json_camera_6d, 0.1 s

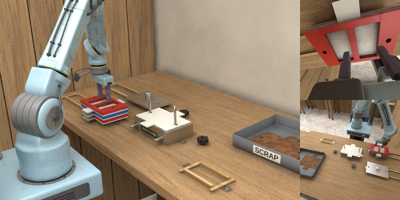R -193 -23 1640, 5 94 34, 57 25 -78, 53. Base. Camera 634, -5 -94 -35
{"arm": {"position": [-0.193, -0.023, 1.640], "rotation": [0.818, -0.235, 0.525, 0.573, 0.255, -0.779], "gripper": 0.053}, "base": [0.000, 0.000, 0.000]}

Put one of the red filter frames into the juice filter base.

{"arm": {"position": [-0.194, -0.024, 1.642], "rotation": [0.818, -0.236, 0.525, 0.573, 0.257, -0.778], "gripper": 0.053}, "base": [0.000, 0.000, 0.000]}
